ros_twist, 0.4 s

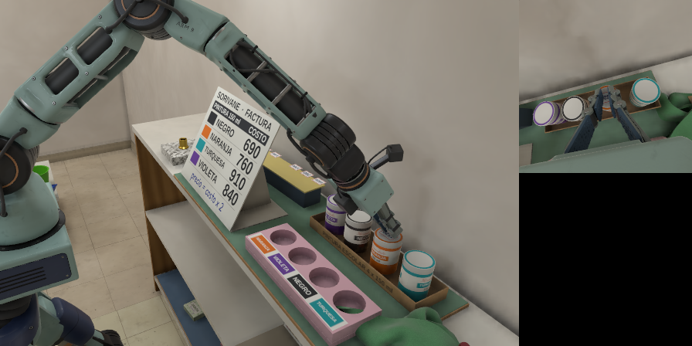R 656 -322 119, 63 -2 -78, -3 -100 0, 13. Base. Camera 69 -786 597, 46 76 -46, 86 -51 1

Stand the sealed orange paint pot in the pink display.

twist: {linear: {x: -0.004, y: 0.000, z: 0.018}, angular: {x: 0.00, y: -0.11, z: 0.00}}
gripper: {position: 0.053}
cmd_vel: {linear: {x: 0.000, y: 0.000}, angular: {z: 0.000}}
